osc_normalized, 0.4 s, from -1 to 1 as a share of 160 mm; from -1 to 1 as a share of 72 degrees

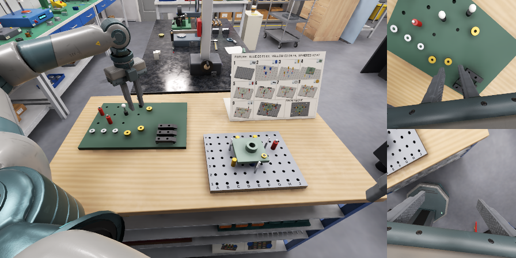R 453 -260 224, 0 0 -100, 0 -100 0, 128. L 492 527 149, 0 -1 -100, 97 -26 0, 32. Base. Head 31 45. Camera 124 43 577, 61 36 -71, 51 -86 0

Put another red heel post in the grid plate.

[0.000, 0.002, 0.001, 0.000, 0.000, 0.000, -1.00, -0.188, 0.570, -0.081, 0.004, -0.004, -0.016, 0.49, 0.000, 0.000, 0.000, 0.000, 0.000]
